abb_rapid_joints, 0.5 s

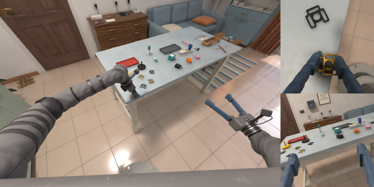R joints -45 34 33 125 124 -22 115, 421 -428 157, 96 27 -7, 27 -96 -6, 124. L joints 58 23 -70 89 85 -87 -152, 588 14 20, 21 -30 -93, -83 -55 0, 31. Camera 96 -3 621, 63 -2 -77, -4 -100 0
T_ROB_R: MoveAbsJ [-45.1,33.9,32.5,125.2,124.4,-22.0,115.1], vmax, fine, tool0;
T_ROB_R: g_MoveTo 124.0;
T_ROB_L: MoveAbsJ [57.7,23.4,-69.7,88.6,84.7,-87.0,-152.2], vmax, fine, tool0;
T_ROB_L: g_MoveTo 31.5;

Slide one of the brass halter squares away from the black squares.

T_ROB_L: MoveAbsJ [57.9,23.0,-69.5,86.7,87.7,-86.8,-159.9], vmax, fine, tool0;
T_ROB_L: g_MoveTo 31.1;
